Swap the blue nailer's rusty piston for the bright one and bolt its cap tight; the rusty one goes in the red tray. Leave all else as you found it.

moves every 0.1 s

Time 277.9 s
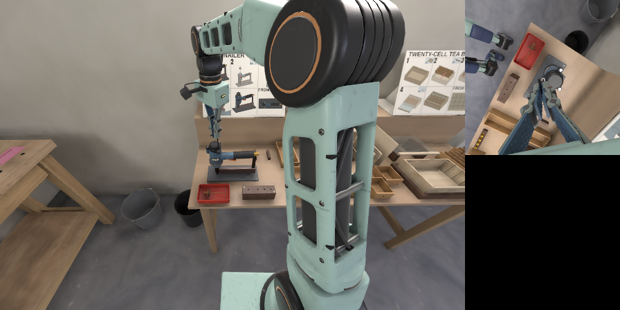C544 R481593373500600499435501576003e520512296

R499501503501559499500
R499501503501560499500
R500501503501559499500
R501501503501560499500
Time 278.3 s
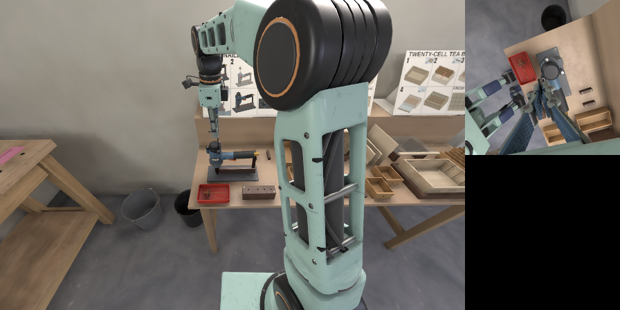C544 R481593375500600500518501598003e517512295

R501500503500555499500
R501497502500531500500
R500493500500502500500
R499493498501473500500
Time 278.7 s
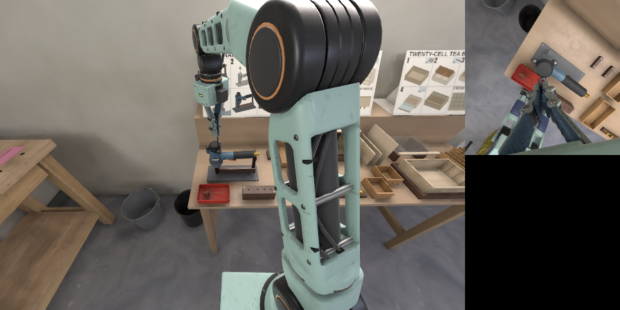C544 R481592375500600499562501579003e515512295

R499497498501452500500
R500500498500442500500
R500500497499441501500
R501500497499440501500
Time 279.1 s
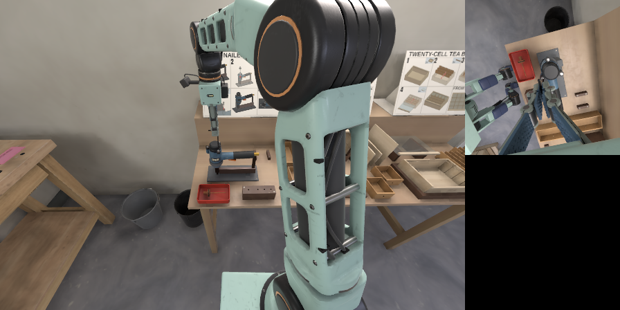C544 R481591374500600500485500599003e518512295

R501500497499440500500
R502500498500440500500
R502500498500441501500
R502500499499441501500
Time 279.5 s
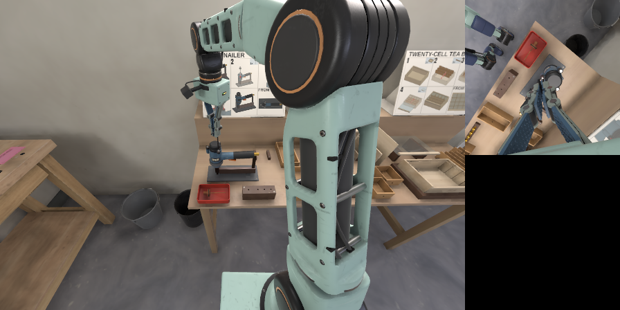C544 R482591373500600500414500551003e521511295

R502500500499440500500e511501505
R502501500500441500500
R503500500500440501500
R503500501499441501500
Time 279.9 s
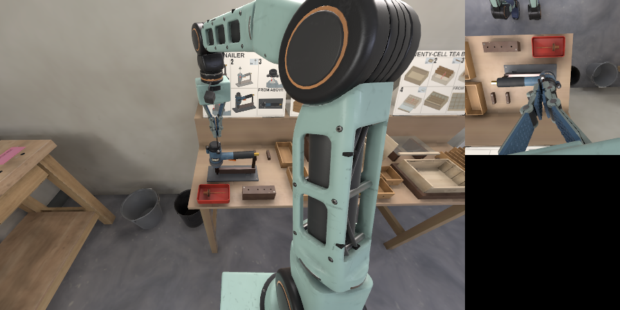C544 R483591373500600500407500464003e525512296

R502500502499441500500
R502501502500440500500
R501500502500440501500
R501500503500440501500
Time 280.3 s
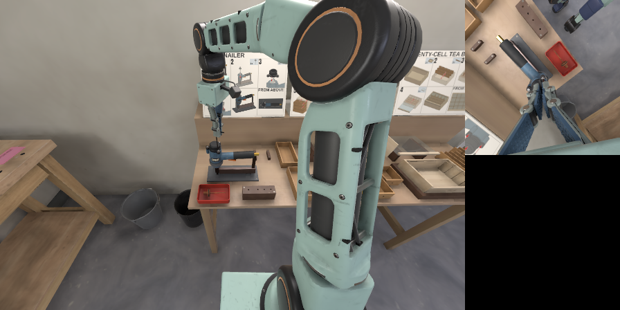C544 R484591374500600500469500405003e528513299

R500500503500440501500
R499500503500440500500
R499500502500440500500
R499501502500441500500
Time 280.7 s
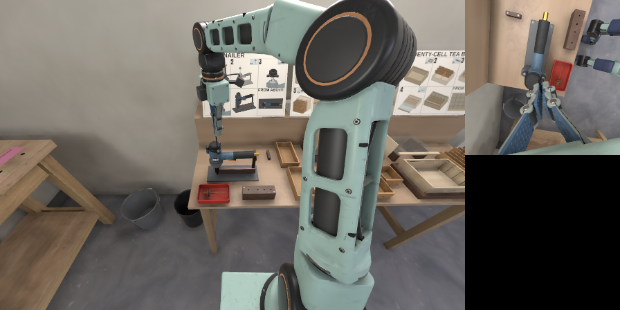C544 R483591375500600500556500417003e532514302

R499501502499442501500e512507511
R498500501499444501500
R498502501500451500500
R498504500500470500500
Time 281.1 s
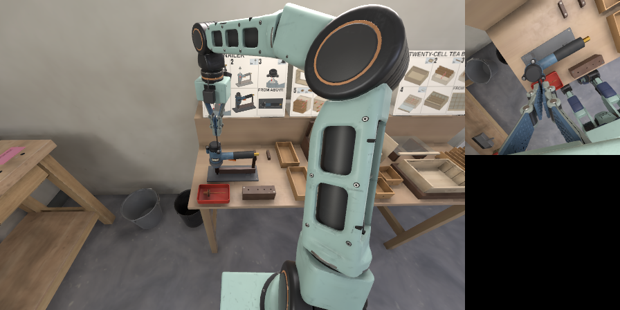C544 R483591376500600500599500484003e536517306

R499506500
R500504500
hold
R500501500500500500500
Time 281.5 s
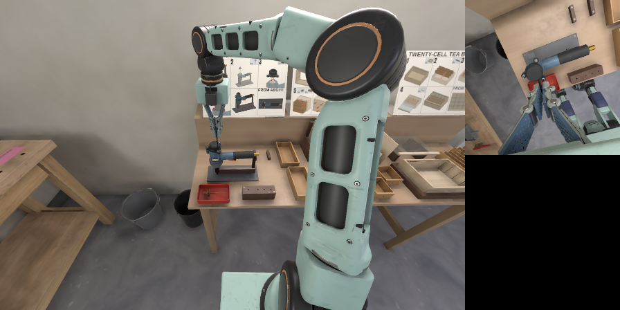C544 R482593376500600500600500493003e536518306

R500501500
R500501500500504500500
R501501499500525500500
R502501499500547500500
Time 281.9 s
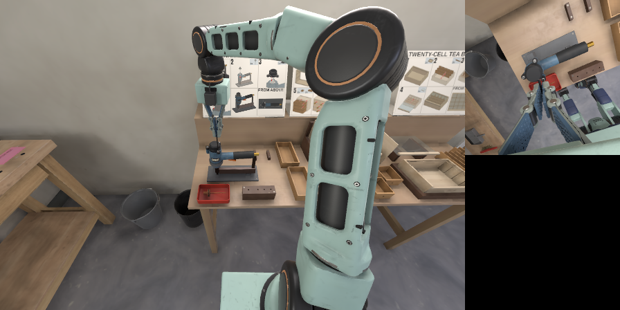C544 R482593376500600500599500486003e536517305

R502501498500557499500
R501501498500559499500
R500501498500559499500
R500501498500559500500
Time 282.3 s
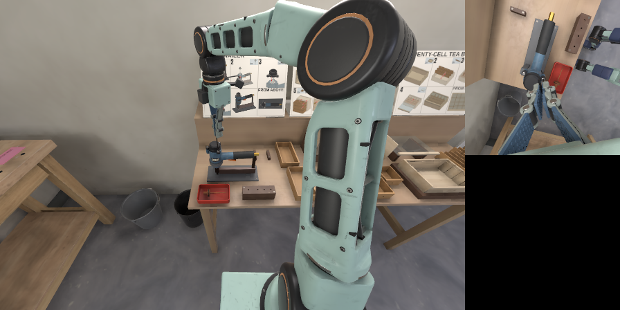C544 R484593375500600500555500417003e531514302

R499501497500560500500
R499501497500560500500
R498501498500559500500
R497501498500559500500
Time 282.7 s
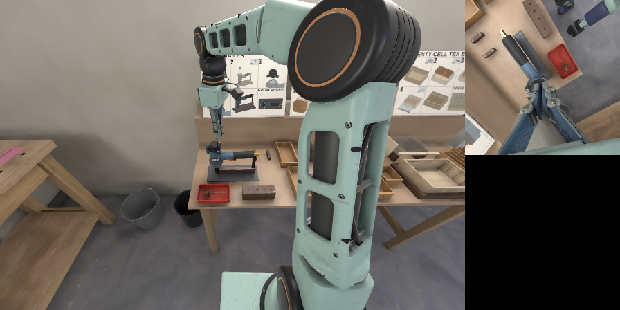C544 R484593374500600500459500409003e527513298

R497501498501560500500
R497501499501559500500
R497501500500559500500
R497501501500560500500
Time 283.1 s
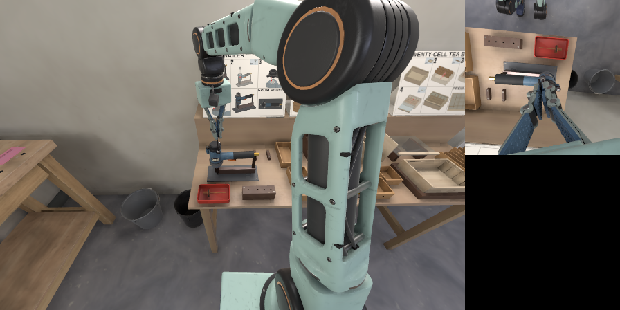C544 R483593373500600499403500474003e524512296

R497501501501560500500
R497501501501560500500
R497501502501559500500
R498501503501560500500
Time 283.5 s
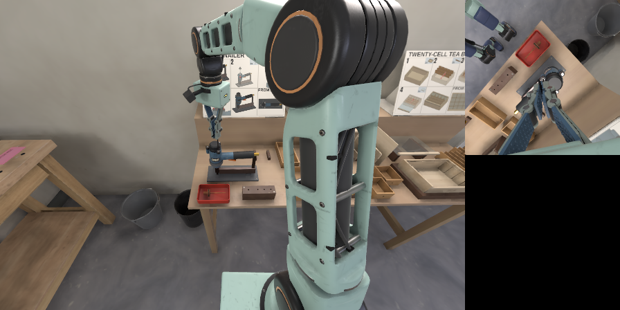C544 R481593373500600499419500559003e520512295

R498501503501560499500
R499501503500559499500e496501501
R500501503501560500500
R500501503501560500500
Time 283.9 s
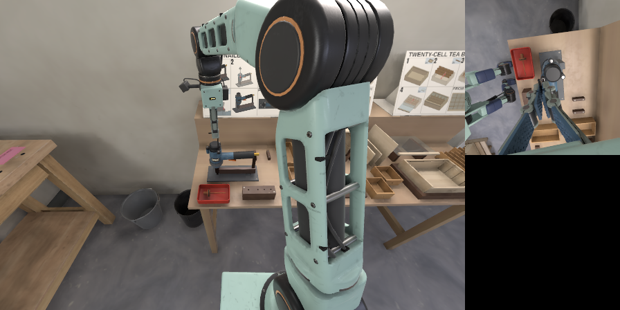C544 R481593374500600499484501599003e518512295

R500501503500560499500
R501500503500556499500
R501497501501532500500
R500493500501502500500
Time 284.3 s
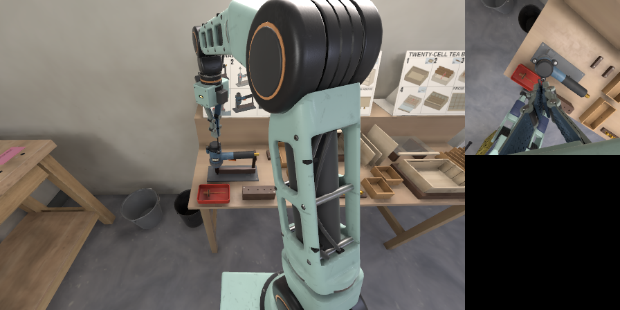C544 R481593375500600499562501579003e515512294

R499493499500472500500
R499497498500451500500
R500500498499442500500
R500500497499441500500
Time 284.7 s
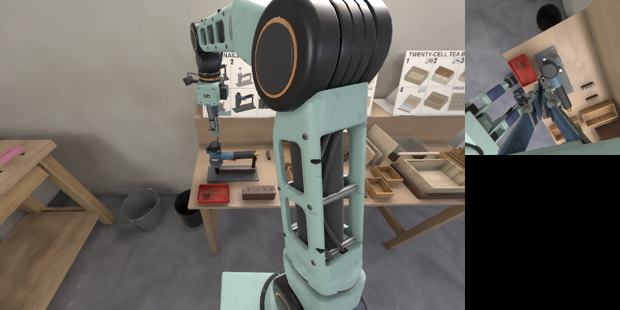C544 R481591375500600500518500598003e517512295

R501501497499441501500
R501500497500440501500
R502500498500440501500
R502500498500441500500
